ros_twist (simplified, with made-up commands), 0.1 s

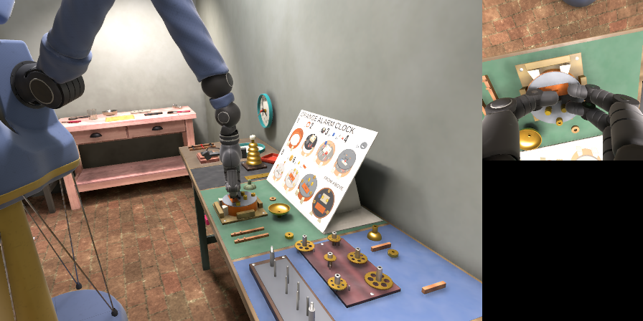R 117 -821 861, 7 2 -100, 94 33 7, 12, tips 0 -18 159, 15 17 160, -15 16 160. Base. Camera -760 -1135 1281, 90 29 -32, 29 -96 -6

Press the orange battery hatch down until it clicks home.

twist: {linear: {x: -0.005, y: 0.005, z: 0.005}, angular: {x: 0.00, y: 0.00, z: 0.00}}
gripper: {position: 0.012}
thumb: {thumb_x: 0.000, thumb_y: 0.000, thumb_z: 0.000}
index: {index_x: 0.000, index_y: 0.000, index_z: 0.000}
middle: {middle_x: 0.000, middle_y: 0.000, middle_z: 0.000}
cmd_vel: {linear: {x: 0.000, y: 0.000}, angular: {z: 0.00}}
